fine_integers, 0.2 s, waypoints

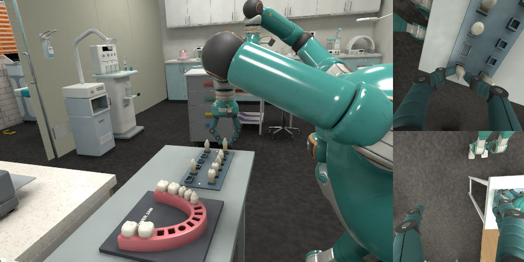R 372 -327 252, 0 0 -100, 0 100 0, 126, tips 0 -75 146, 12 74 147, -12 74 147. L 437 -110 57, 0 0 -100, 95 32 0, 23, tips 0 18 146, 12 -13 146, -12 -31 147. Base. Camera 272 701 391, 30 -89 -34, -95 -30 -6
37155,-32731,25246,-18,-31411,-11,12610,0,-7490,14558,1152,7366,14673,-1151,7366,14673,43690,-11033,5689,-18248,-25540,-7,2274,0,1807,14556,1152,-1260,14642,-1151,-3094,14660,0,0,0

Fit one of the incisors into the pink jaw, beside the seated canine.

37130,-32727,25260,-19,-31415,-12,12610,0,-7487,14560,1152,7360,14675,-1152,7360,14675,43672,-10689,9422,-17859,-25817,1,1957,0,1551,14557,1151,-1080,14591,-1152,-3117,14658,0,2,0
